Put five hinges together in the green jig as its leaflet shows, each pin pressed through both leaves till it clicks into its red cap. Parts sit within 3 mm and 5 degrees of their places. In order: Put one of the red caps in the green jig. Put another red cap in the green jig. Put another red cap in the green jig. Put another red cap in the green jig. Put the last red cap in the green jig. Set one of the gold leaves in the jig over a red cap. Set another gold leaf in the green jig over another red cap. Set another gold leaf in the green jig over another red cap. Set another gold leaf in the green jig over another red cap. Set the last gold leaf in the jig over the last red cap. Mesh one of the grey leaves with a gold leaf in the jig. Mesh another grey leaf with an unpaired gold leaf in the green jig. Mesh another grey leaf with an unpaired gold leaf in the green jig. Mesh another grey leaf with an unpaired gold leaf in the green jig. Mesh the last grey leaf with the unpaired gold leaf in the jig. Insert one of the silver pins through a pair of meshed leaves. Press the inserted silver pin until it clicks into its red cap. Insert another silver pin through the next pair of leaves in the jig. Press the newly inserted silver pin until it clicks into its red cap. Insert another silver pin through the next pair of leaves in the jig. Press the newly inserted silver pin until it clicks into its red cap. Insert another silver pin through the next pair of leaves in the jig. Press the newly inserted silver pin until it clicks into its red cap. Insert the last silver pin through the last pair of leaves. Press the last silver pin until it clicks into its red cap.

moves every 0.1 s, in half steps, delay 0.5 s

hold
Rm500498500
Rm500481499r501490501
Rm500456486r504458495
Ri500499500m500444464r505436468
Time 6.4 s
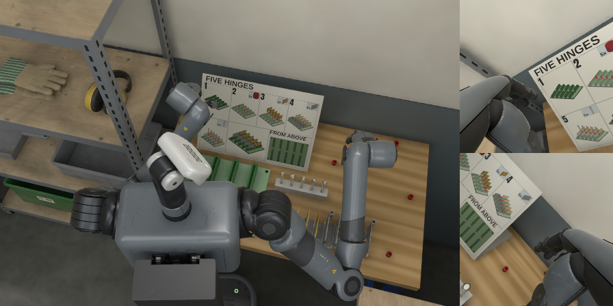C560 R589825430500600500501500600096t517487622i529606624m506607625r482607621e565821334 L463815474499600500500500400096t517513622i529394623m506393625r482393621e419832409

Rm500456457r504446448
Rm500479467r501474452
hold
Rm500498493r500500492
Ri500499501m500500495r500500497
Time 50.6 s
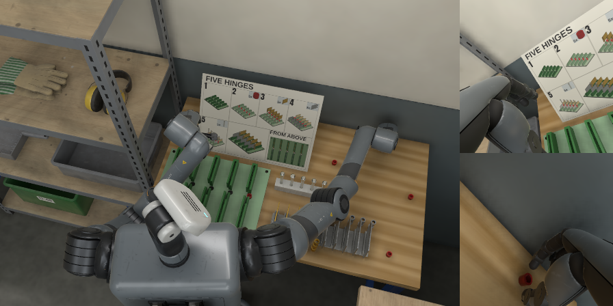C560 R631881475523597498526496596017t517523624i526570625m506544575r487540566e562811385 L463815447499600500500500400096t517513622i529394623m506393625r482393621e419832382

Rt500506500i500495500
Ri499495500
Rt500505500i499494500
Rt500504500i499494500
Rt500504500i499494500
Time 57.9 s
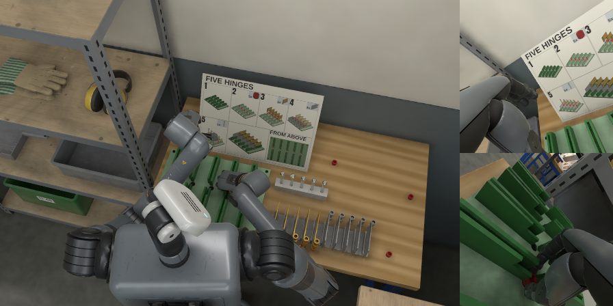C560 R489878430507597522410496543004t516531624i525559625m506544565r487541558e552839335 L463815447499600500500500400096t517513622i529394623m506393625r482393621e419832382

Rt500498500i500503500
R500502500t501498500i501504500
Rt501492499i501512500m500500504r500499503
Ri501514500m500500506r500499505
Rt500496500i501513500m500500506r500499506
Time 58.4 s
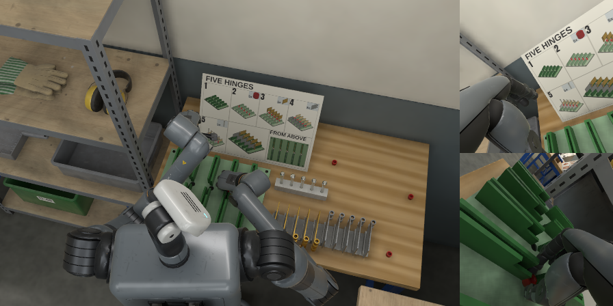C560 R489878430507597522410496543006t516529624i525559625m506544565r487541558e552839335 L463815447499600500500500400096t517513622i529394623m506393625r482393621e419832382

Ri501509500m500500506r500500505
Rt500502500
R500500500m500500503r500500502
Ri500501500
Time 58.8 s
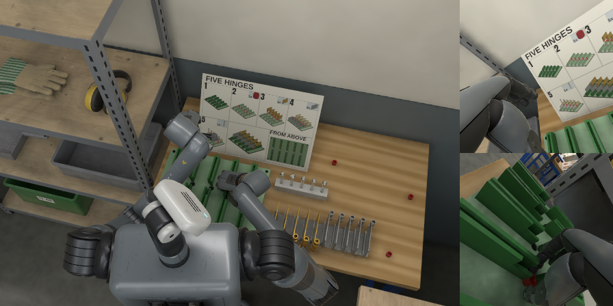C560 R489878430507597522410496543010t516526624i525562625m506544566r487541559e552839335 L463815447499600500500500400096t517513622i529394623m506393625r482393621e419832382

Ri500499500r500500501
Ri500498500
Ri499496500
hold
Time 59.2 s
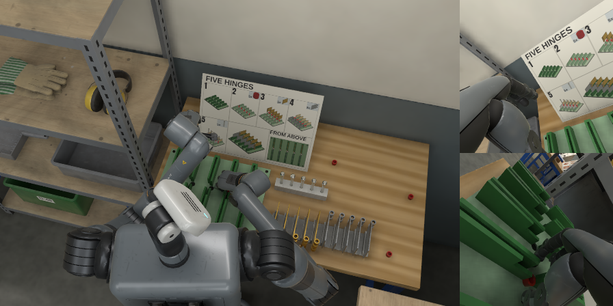C560 R489879430507597522410497543021t516522624i526574624m506543573r487540565e552839335 L463815447499600500500500400096t517513622i529394623m506393625r482393621e419832382

Ri499496501
hold
Ri500497501
R500500500
R500496500i500497500
R500486500
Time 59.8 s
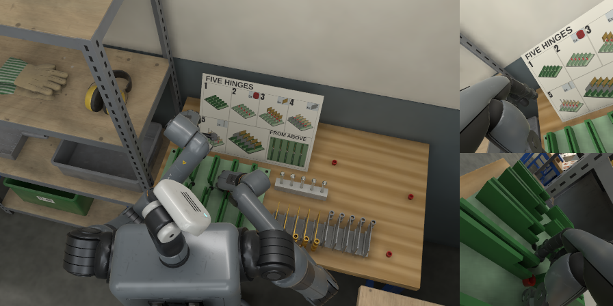C560 R489879430507597522410497543018t517523623i526572624m506543574r487540567e552839335 L463815447499600500500500400096t517513622i529394623m506393625r482393621e419832382

R502466501i500500499
R502446501
R514438508500504500500
R535442520500512500500i500501500
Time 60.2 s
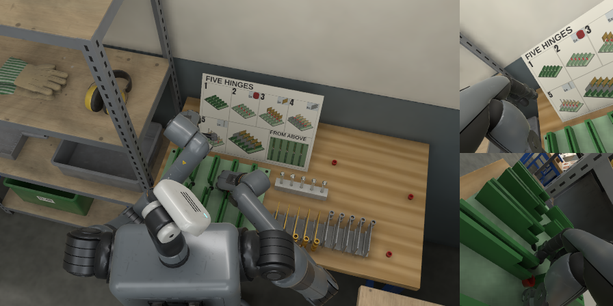C560 R489878430507597522410496543017t517523623i526570626m506543574r487540567e552839335 L463815447499600500500500400096t517513622i529394623m506393625r482393621e419832382

R557448530500518500500e507496509
R572454540500522500500
R580456543500526500500
R582458544500526500500
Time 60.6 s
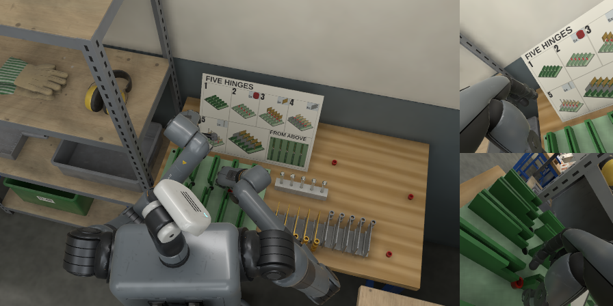C560 R490870431507597522410497543016t517523623i525569625m506543574r487540567e553838337 L463815447499600500500500400096t517513622i529394623m506393625r482393621e419832382

R584460543500526500500
R586464539500526500500
R590466534501526498500
R592472528501526498500
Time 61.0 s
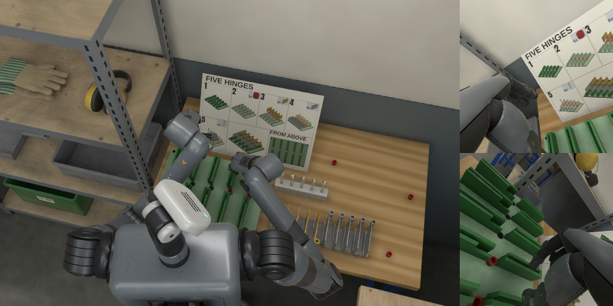C560 R504858438510597521417496556017t517523623i526569625m506543574r487540567e556837339 L463815447499600500500500400096t517513622i529394623m506393625r482393621e419832382

R596478523501526498500e507494503
R598482518501526498500
R600486512502526501500
R600492508502526501500
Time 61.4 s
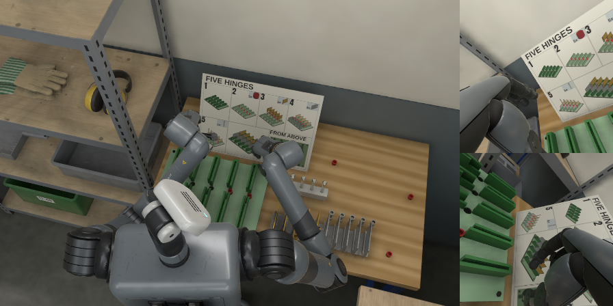C560 R523850447514597518430496571017t517523623i526569625m506543574r487540567e559834343 L463815447499600500500500400096t517513622i529394623m506393625r482393621e419832382

R601496504501526498500
R602500502501526498500
R602504502501526498500
R601506504501526498500
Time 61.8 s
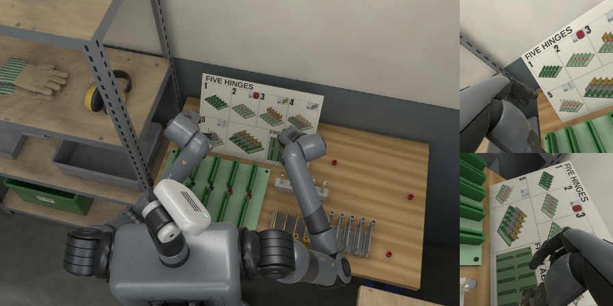C560 R544846451517597515445496584017t517523623i526569625m506543574r487540567e562832344 L463815447499600500500500400096t517513622i529394623m506393625r482393621e419832382

R600510508501526498500
R600514508500526500500
R599518510500526500500
R598522513501526498500
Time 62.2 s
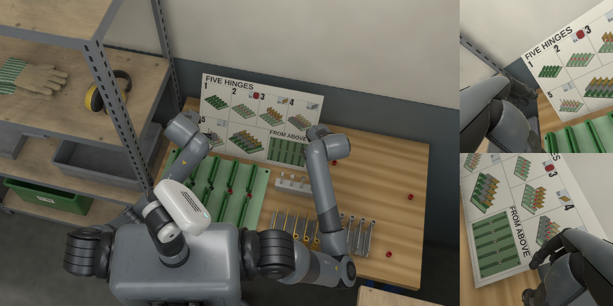C560 R567845452520597512463496593017t517523623i526569625m506543574r487540567e564830343 L463815447499600500500500400096t517513622i529394623m506393625r482393621e419832382

R597528515501526498500
R594532516501526498500
R594534518501526498500
R593538520501526498500
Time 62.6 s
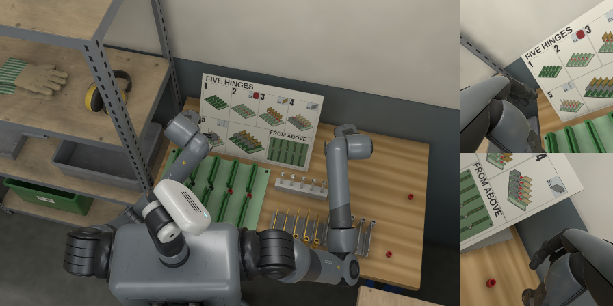C560 R587848453522597508480496598017t517523623i526569625m506543574r487540567e566828344 L463815447499600500500500400096t517513622i529394623m506393625r482393621e419832382

R587538520501524498500
R578536519503522499500
R565528516503518497500
R543518510501512496500
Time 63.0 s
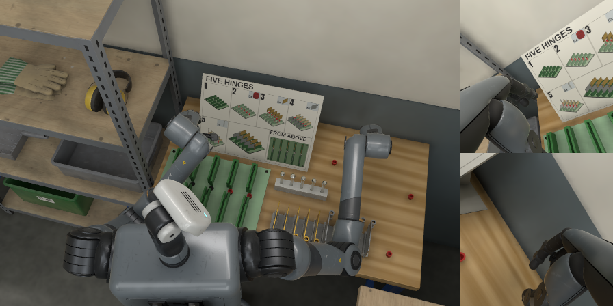C560 R611855456523597503502497600017t517523623i526569625m506543574r487540567e568826350 L463815447499600500500500400096t517513622i529394623m506393625r482393621e419832382

R521510506501506498500
hold
hold
hold
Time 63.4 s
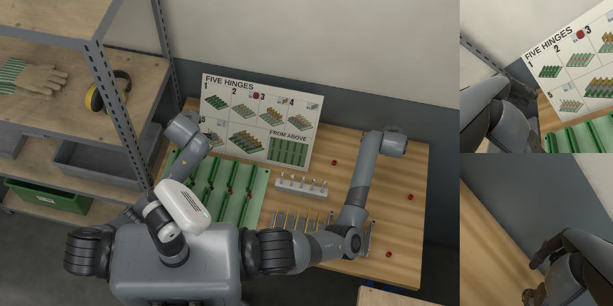C560 R630863460523597499520496598017t517523623i526569625m506543574r487540567e569821361 L463815447499600500500500400096t517513622i529394623m506393625r482393621e419832382

hold
R500500500 B495500496
B483500486
B469501472
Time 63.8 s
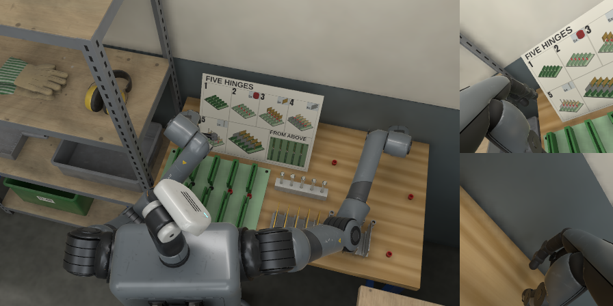C560 R634865462524597499524496597017t517523623i526569625m506543574r487540567e569819366 L463815447499600500500500400096t517513622i529394623m506393625r482393621e419832382

R503492486 B460501463
R504492482 L504492482 B460501464
B471501475
hold
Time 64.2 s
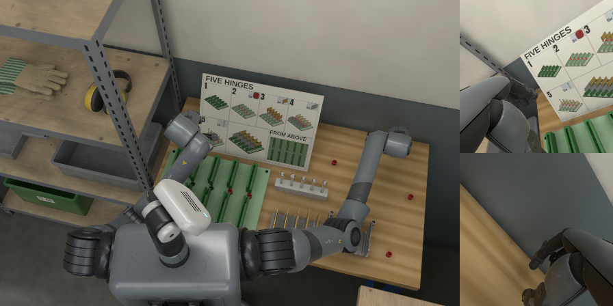C560 R635866460524597498524496597017t517523623i526569625m506543574r487540567e569819365 L464816446499600499499499400096t517513622i529394623m506393625r482393621e420832381

R493508523 L493510523
hold
hold
hold
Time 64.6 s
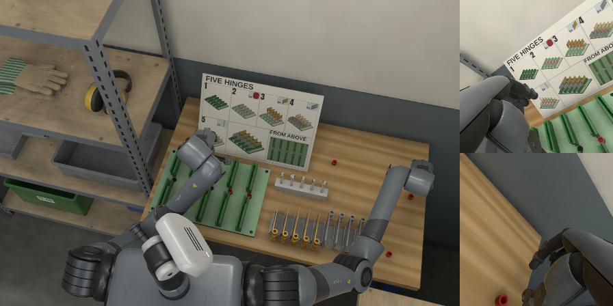C560 R648864423523597497534495594017t517523623i526569625m506543574r487540567e572819339 L477814426499600501489500401096t517513622i529394623m506393625r482393621e425832370

hold
hold
hold
R499502508498500499500
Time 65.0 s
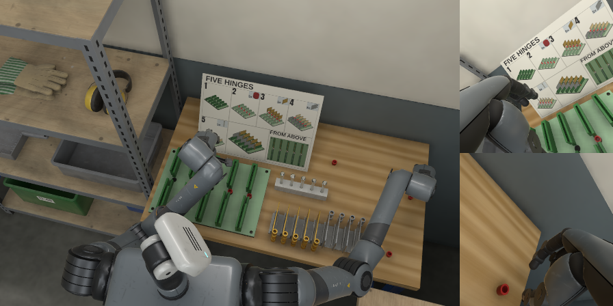C560 R647866425524597496534496594017t517523623i526569625m506543574r487540567e572819334 L476816429499600499489499401096t517513622i529394623m506393625r482393621e425832367

R499500502
R500496496 L498500495
R500488496502500501500 L490504492500498500500e480504503
R501476498 L475516493500494500500e460508504
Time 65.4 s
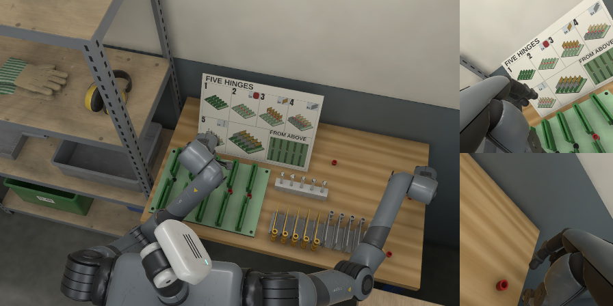C560 R648865422524597496534495594017t517523623i526569625m506543574r487540567e572819334 L476815426499600500489500401096t517513622i529394623m506393625r482393621e425832367

R499460502 L454532491500490500500e444518490
R497448501 L439544486500486500500e442528467
R496450499 L429550479500484500500
R498468495 L425552478500484500500
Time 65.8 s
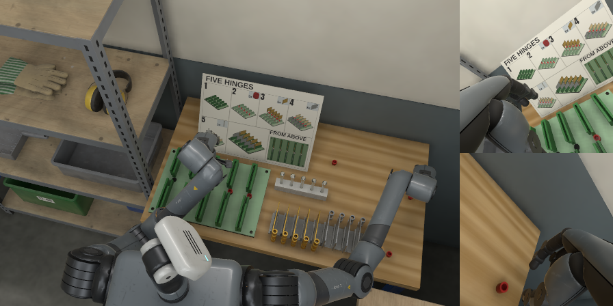C560 R648865422524597496534496594017t517523623i526569625m506543574r487540567e572819335 L476816427499600500489500401096t517513622i529394623m506393625r482393621e425832367

R498494493 L425554478500484500500
R496518494 L424556480500484500500
R495548496 L425556482500482500500
R497568497 L424556480497482501500
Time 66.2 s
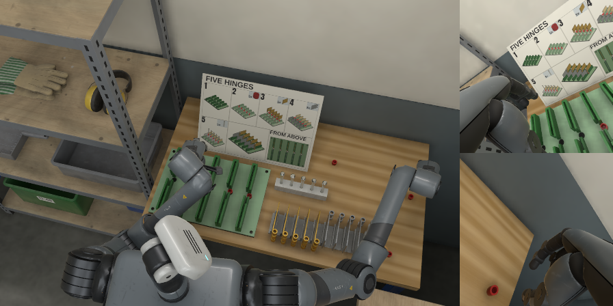C560 R648856423524597496534495594017t517523623i526569625m506543574r487540567e573818334 L465823424499600500497500400096t517513622i529394623m506393625r482393621e414836364

R500578496 L425554478499484502500
R500574496 L425554478500484500500e447500426
R497556497 L424556480500482500500
R498532499500502500500 L424556480500482500500
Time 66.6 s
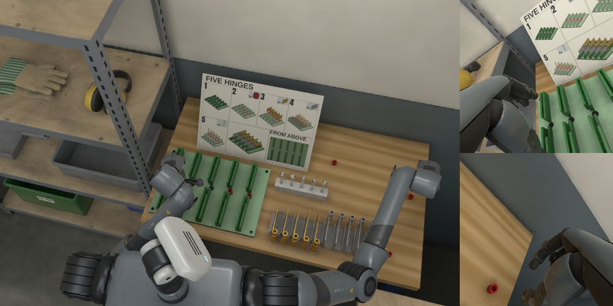C560 R647856421524597496534495594017t517523623i526569625m506543574r487540567e574818332 L449835419500600500509500400096t517513622i529394623m506393625r482393621e402843350

L422556479499484502500
L423554477499484502500
R500500500 L425554478500482500500
L425554478502482501500
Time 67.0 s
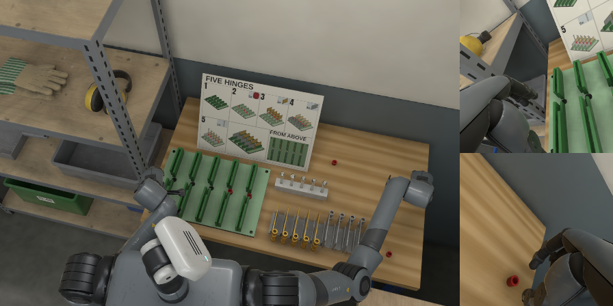C560 R647872420523597496534496594017t517523623i526569625m506543574r487540567e571821333 L432847415500600500522500403096t517513622i529394623m506393625r482393621e390844333

L429552479502484501500e477476442
L438546483500486500500
L454534487499490502500
L473520492499494502500
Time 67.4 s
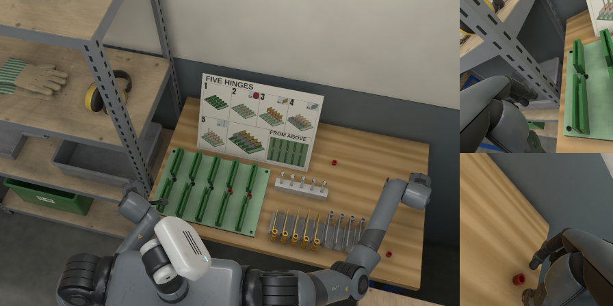C560 R646875421523597496535496594017t517523623i526569625m506543574r487540567e570822334 L416859410499600499534499406096t517513622i529394623m506393625r482393621e382842316

L489510496
L498502499
hold
hold
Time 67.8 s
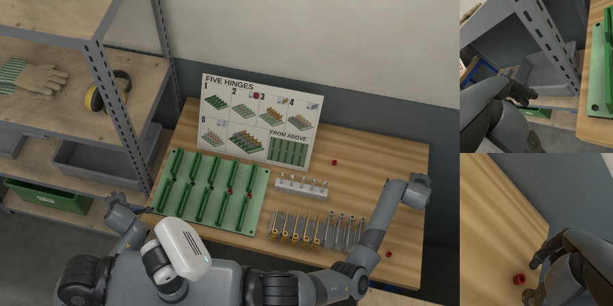C560 R646875421523597496535496594017t517523623i526569625m506543574r487540567e570822334 L401870406500600500545500411096t517513622i529394623m506393625r482393621e378837303

R501506503
R502514505
R502524507 L500500500
R502530505
R503526503
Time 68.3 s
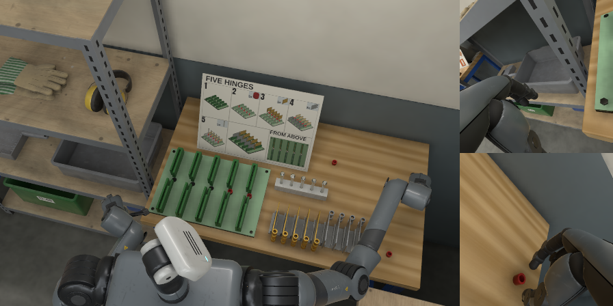C560 R647875421523597496535496594017t517523623i526569625m506543574r487540567e570822334 L399872405499600499546500411096t517513622i529394623m506393625r482393621e377836301

R502516501
R501508498
hold
R500500500
